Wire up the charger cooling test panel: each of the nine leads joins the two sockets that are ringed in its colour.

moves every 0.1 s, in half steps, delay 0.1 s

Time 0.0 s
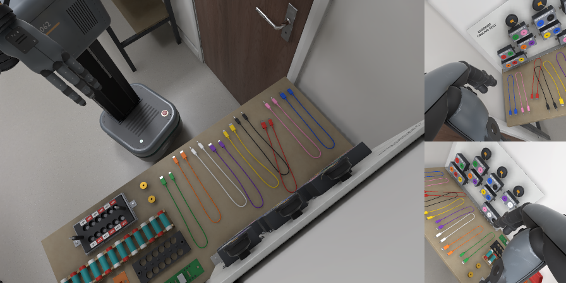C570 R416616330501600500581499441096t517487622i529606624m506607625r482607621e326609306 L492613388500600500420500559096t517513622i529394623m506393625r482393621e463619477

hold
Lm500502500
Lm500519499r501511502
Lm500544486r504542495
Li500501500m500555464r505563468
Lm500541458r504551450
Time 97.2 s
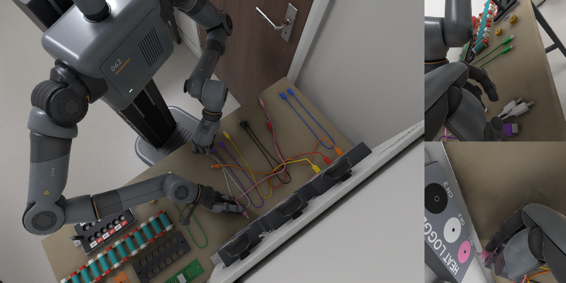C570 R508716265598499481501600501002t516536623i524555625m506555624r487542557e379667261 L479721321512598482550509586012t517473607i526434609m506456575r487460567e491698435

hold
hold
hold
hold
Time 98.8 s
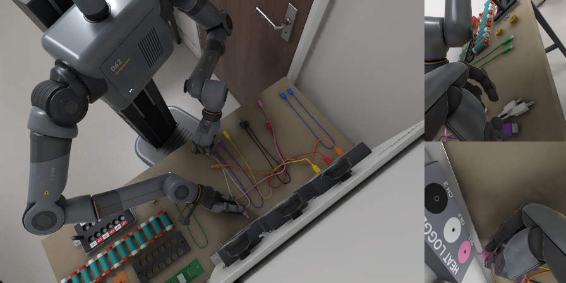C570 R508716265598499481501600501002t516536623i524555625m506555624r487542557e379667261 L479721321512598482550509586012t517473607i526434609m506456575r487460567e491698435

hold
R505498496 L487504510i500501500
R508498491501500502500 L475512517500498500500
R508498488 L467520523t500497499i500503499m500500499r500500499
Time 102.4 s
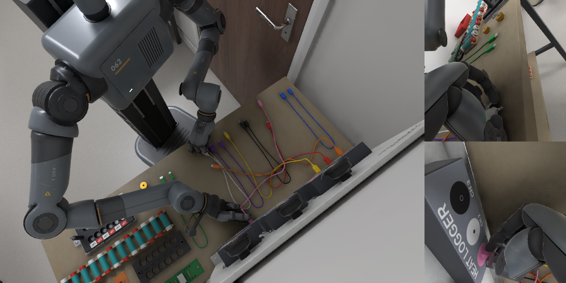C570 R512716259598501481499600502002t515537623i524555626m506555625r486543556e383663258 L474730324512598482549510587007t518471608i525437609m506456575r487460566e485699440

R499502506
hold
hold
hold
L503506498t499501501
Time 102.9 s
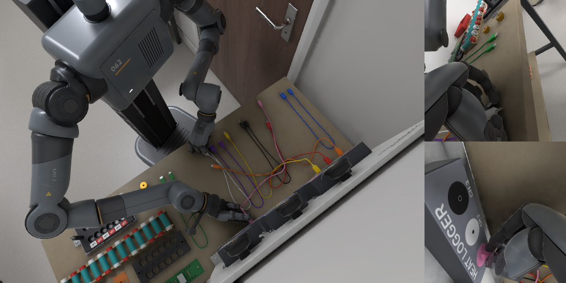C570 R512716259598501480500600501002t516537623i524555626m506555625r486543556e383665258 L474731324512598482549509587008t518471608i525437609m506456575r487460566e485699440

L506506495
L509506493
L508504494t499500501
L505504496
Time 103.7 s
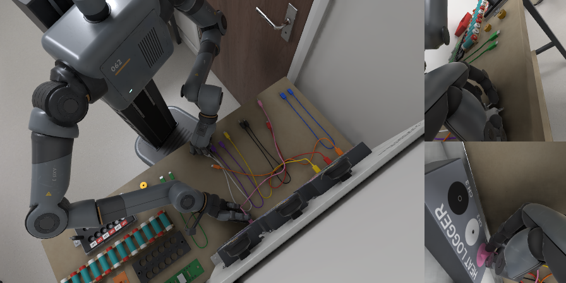C570 R512716259598501480500600501002t516537623i524555626m506555625r486543556e383665258 L475731323512598483549509587007t517470607i525437609m506456575r487460566e486699439

L502504506
L503504510
L508504514
L514504514
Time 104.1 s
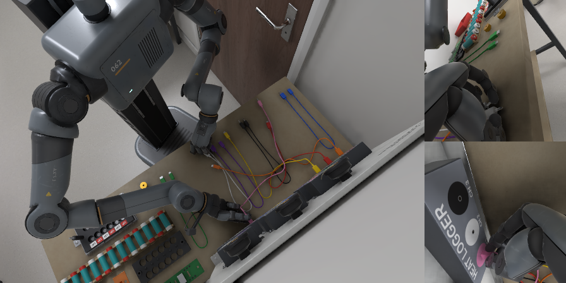C570 R512716259598501480500600501002t516537623i524555626m506555625r486543556e383665258 L475731324513598482549509587005t517468607i525437609m506456575r487460566e486699440

Lt500504501
L507504502
L506504495
L509504493t500504502
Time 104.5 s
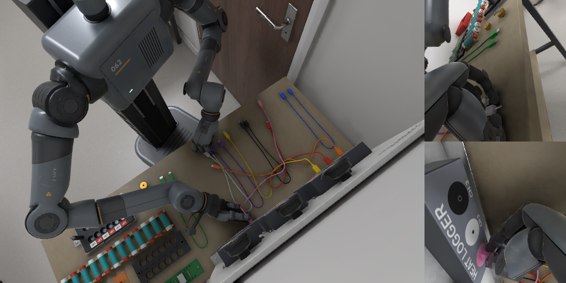C570 R512716259598501480500600501002t516537623i524555626m506555625r486543556e383665258 L477731325512598482549510587006t517469607i525437609m506456575r487460566e487698441

Lt500503502
hold
hold
Lt500509502i501493500
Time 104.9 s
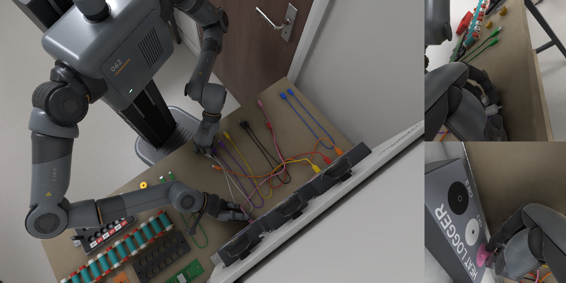C570 R512716259598501480500600501002t516537623i524555626m506555625r486543556e383665258 L478731324512598482549509587007t518470607i525437609m506456575r487460566e488698440

L498506501t499516502i501486500
L497506502t499520503
L497508502t500519502
L497508502t501514501i500498500
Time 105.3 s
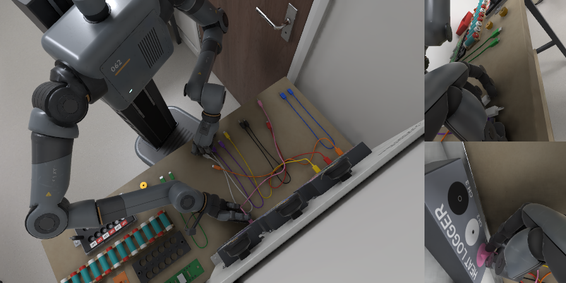C570 R512716259598501480500600501002t516537623i524555626m506555625r486543556e383665258 L477730323513598482549509587026t516483608i527425609m506456575r487460566e488698440

L497510502
L497512502t502508499
L497514505t503506499
Lt503504498
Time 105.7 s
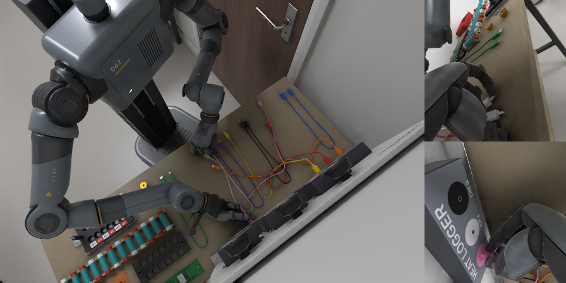C570 R512716259598501480500600501002t516537623i524555626m506555625r486543556e383665258 L477730323513598482549509587032t515489609i527424609m506456575r487460566e488699439

Lt504503498
Lt504501498
Lt505501498
Lt505500498
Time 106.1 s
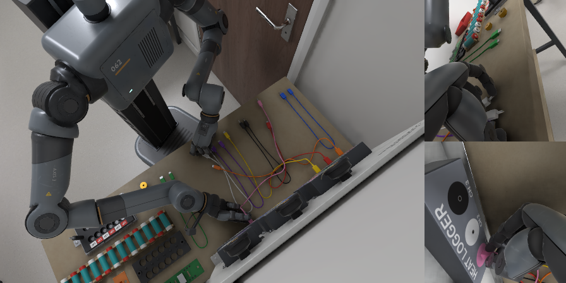C570 R512716259598501480500600501002t516537623i524555626m506555625r486543556e383665258 L477730323513598483549509587031t515488608i527424609m506456575r487460566e488699439

Lt505500498
Lt505500498
hold
Lt503501498
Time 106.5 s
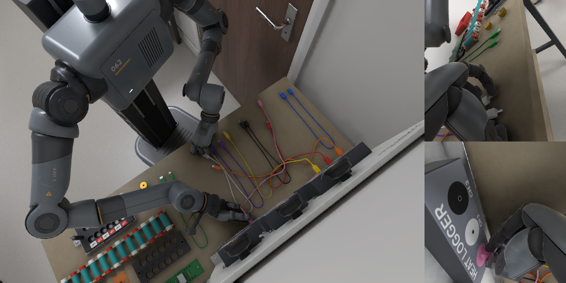C570 R512716259598501480500600501002t516537623i524555626m506555625r486543556e383665258 L477730323513598483549509587028t518485608i527424609m506456575r487460566e488699439

hold
Lt501497499i500504500
L497504502t499491500i499509500
L495502504498504501500t499492501i500504500
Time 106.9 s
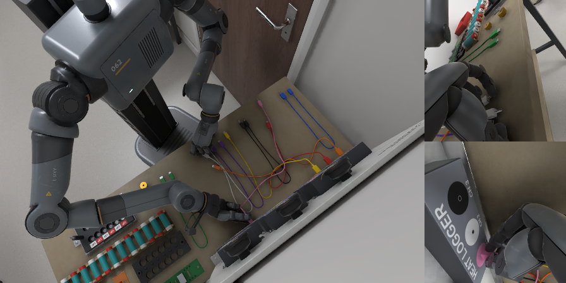C570 R512716259598501480500600501002t516537623i524555626m506555625r486543556e383665258 L477731324513598483549509587025t518482607i526426609m506456575r487460566e487699439

L497500502497508502500t500496500i500502499m500500499r500500499
L500500503495510504500t501494499i500505498m500500497r500500497
L502500503495510504500t501492498i499509497
L501500502497510502500t500492498i499508497m500500497r500500497
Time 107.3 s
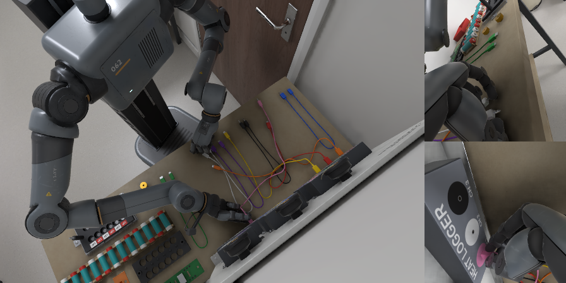C570 R512716259598501480500600501002t516537623i524555626m506555625r486543556e383665258 L476731324510598480554511583013t518474606i526433607m506456573r487460564e489698440

L501498502498510504500t500492498i499507498m500500497r500500497
L501498502498510504500t500494499m500500497r500500497
L501498502497510502500t499505503i500497504m500500504r500500504
L501498502497510502500t499507503
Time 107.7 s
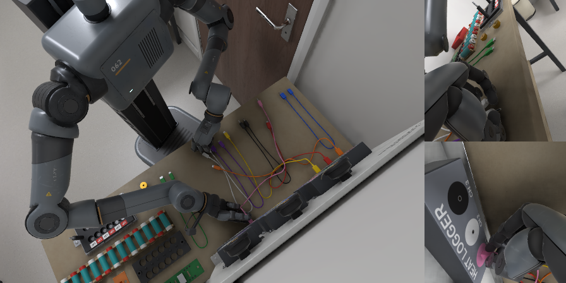C570 R512716259598501480500600501002t516537623i524555626m506555625r486543556e383665258 L476730324506597478560514579000t518465605i525441605m506456569r487460561e493695441

L501500502498510501500t499505502r500500505
L503502500498508501500
L507502492500506500500
L508502488502502499500
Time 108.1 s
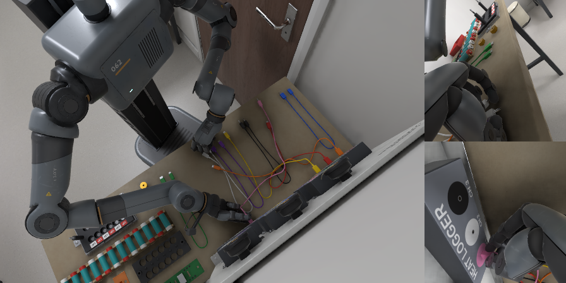C570 R512716259598501480500600501002t516537623i524555626m506555625r486543556e383665258 L477730324504597476565516574008t517471607i525436609m506456575r487460567e496694440

L505502491505500496500
L505502496505500493500t500501501
L503502498504500492500
L500502500503500495500t500502501
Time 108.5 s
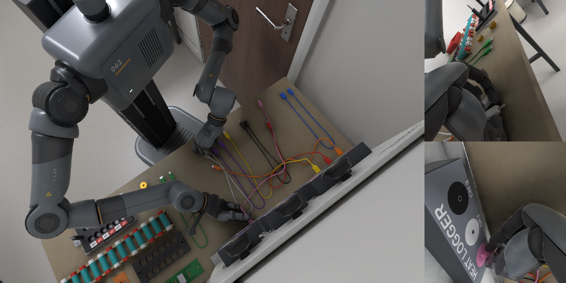C570 R512716259598501480500600501002t516537623i524555626m506555625r486543556e383665258 L478731322507598479566511575008t517471607i525436609m506456575r487460567e497694437

hold
hold
hold
Rt509546472i498472486 Lt500498501i500504500
Rt506532484i499482492m500485491r500499503 Lt500496501i500505500
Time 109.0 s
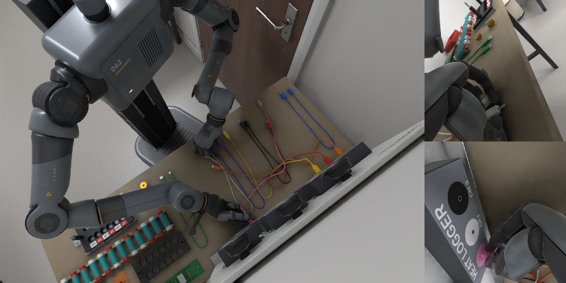C570 R512716259598501480500600501002t516537623i524555626m506555625r486543556e383665258 L478731322509598480566509575008t517471607i525436609m506456575r487460567e498694436

Rt502506498i500503499m500502498r500497506 Lt500496500i500505500
Rt501491501i501512499m500511500r500499506 L500502500i499505500
Rt501489501i501513499m500512500r500498507 Lt500498500i499505500
Rt500487501i501510499m500510500r500500505 Lt500502500i500501499
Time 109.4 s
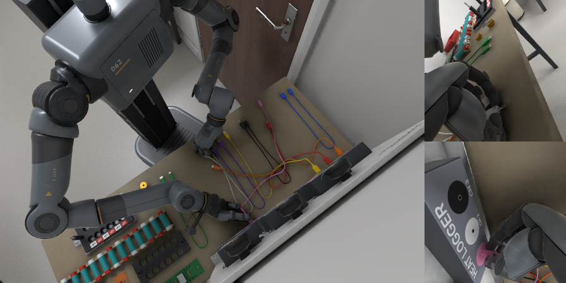C570 R512716259598500481500600501007t517536623i525560625m506559624r487541561e383665258 L478731322509598480566509575002t517467608i525442609m506456575r487460567e498694436

Rt500494500i500503500m500503500 Lt501497498i500504497m500500499r500500498
Rt500499500 Lt501493496i499507495m500500497r500500497
Rr500500501 Lt501491496i499509495
Ri500499500 Lm500500497r500500497
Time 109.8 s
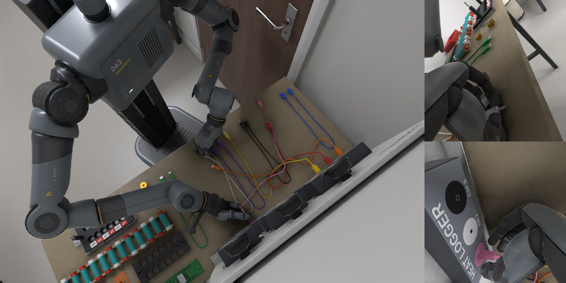C570 R512716260598501481500600502026t517525624i525568625m506568624r487541566e383665259 L478731322509598480566509575001t517467607i525444608m506456573r487460565e498694436

R499500498 L502500499t502490496i499510495m500500497r500500497
R494500499 Lm500500497r500500497
R483500501 Lm500500497r500500497
R467498506 Lt502493498i500506497m500500497r500500497
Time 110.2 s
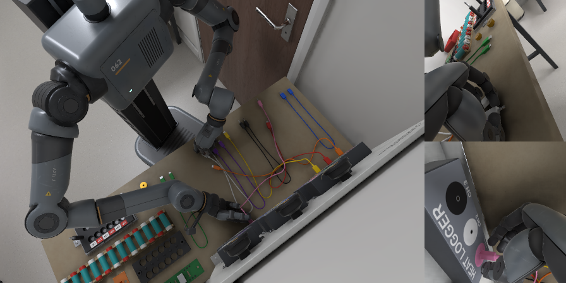C570 R512716259598501481500600501025t517526624i525567625m506567624r487540567e383664259 L478731322509598480566509575000t517467607i525444609m506456569r487460561e498694436

R449496510498500501500 L500498500t501496499i499504498m500500497
R439498513496502501500 L500494500m500500497r500499498
R437496517488502504500 L499486498m500500497
R446488522472502512500 L499472498m500499498
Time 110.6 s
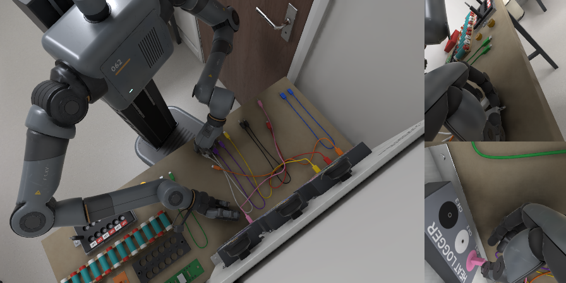C570 R501716261598501480499600500025t517526624i525567625m506567624r487540567e374661260 L479730322509598480566509575001t517467607i525444609m506456566r487460558e498694436

R459482525452504520500e496498501 L499458498504496502500r500499499
R468474530436508528500e520524502 L502450493510488510500
R476472534428508532500 L506450482521480519500
R481474531434508529500 L509460470532466531500
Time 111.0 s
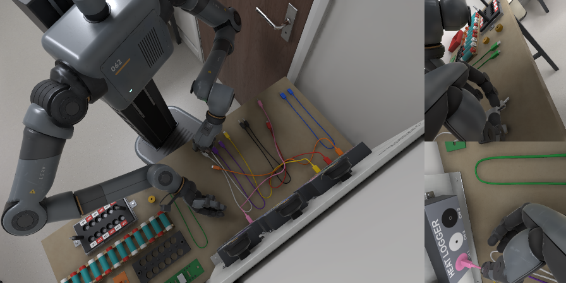C570 R491713266597508475485594468025t517526624i525567625m506567624r487540567e372661260 L478722321507598484563508577001t517467607i525444609m506455564r487458557e500694433

R486482521451506521500 L510470461541456539500
R493490513470504514500 L509474457545450544500e498510417
R498496507487502506500 L511476459546450545500
L510476461547450547500
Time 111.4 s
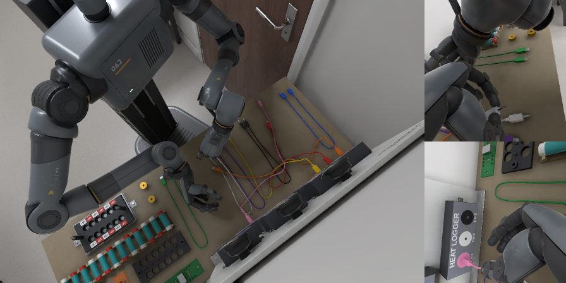C570 R488709271594513467468572438025t517526624i525567625m506567624r487540567e379668261 L479715315480597510536497593001t517467607i525444609m506455564r487458557e502695417

R498498504497500500500 L511478463546450545500t502495498i500505497r500499499
R486490514489502499500 L511480463546448545500
R471480528480502498500 L511480463546448545500t502494498i500506497
R454470544469504496500 L510482464548448544500t501493497i499507496
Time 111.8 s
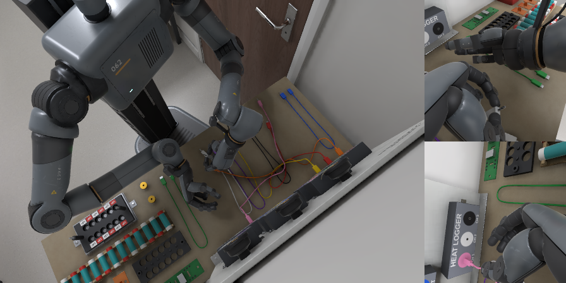C570 R486707272593511466468568434025t517526624i525567625m506567624r487540567e380669262 L480709307441576527505470595001t517467607i525444609m506455564r486457556e501694403

R445462553461504495500 L510482467545446541500t501492497i499508496e507488477
R447462552462504494500 L510484467539442530500t501491496i499509495e509490493
R455470543468504495500 L510484467534438517500t502490495i499510494
R471482528479502496500 L508486465527434502500
